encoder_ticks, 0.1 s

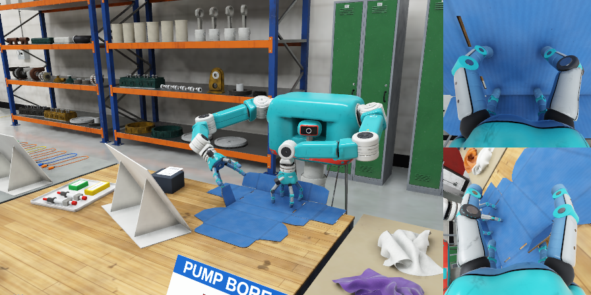R joints 65 51 -60 76 128 -51 116, 578 -128 917, 14 83 -53, -9 -52 -85, 126, tips 0 -73 123, 72 0 123, 0 74 122, -72 0 123. L joints 78 28 -75 91 -101 85 31, 442 52 815, 0 0 -100, 69 -73 0, 97, tips 0 55 123, 56 0 123, 0 -55 123, -55 0 124. Torso joints 389. Base. Camera 1826 673 1454, -80 -54 -26, -56 83 -2
2790,2625,1362,2915,3509,1472,3369,126,0,-73,123,72,0,123,0,74,122,-72,0,123,2933,2370,1191,3089,900,3012,2404,97,0,55,123,56,0,123,0,-55,123,-55,0,124,389,0,0,2048

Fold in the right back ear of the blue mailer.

2862,2596,1302,2916,3447,1481,3465,126,0,-72,124,72,0,123,0,71,124,-73,0,123,2927,2363,1183,3077,898,3010,2400,95,0,55,123,55,0,123,0,-53,124,-60,0,123,388,0,0,2048
